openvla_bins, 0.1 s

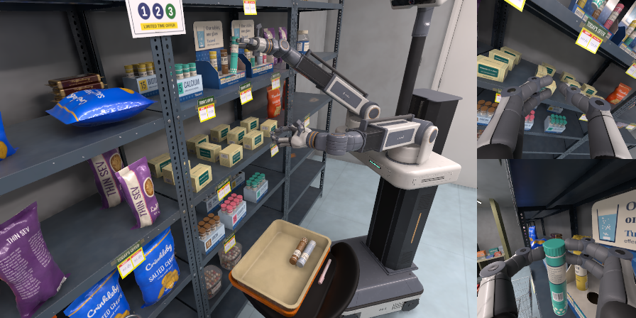R -20 -480 1098, -85 8 -52, -51 -29 81, 23, tips 0 -22 129, 12 18 130, -12 18 130. L 146 -101 1052, -72 -21 66, 59 -69 42, 9, tips 0 12 145, 12 -14 146, -12 -15 146. Camera 1657, -4 -89 -45

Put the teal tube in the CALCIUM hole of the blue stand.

123 127 131 130 129 128 17 128 128 128 128 128 128 128 128 128 131 141 129 125 123 115 10 128 128 128 128 128 128 128 129 128
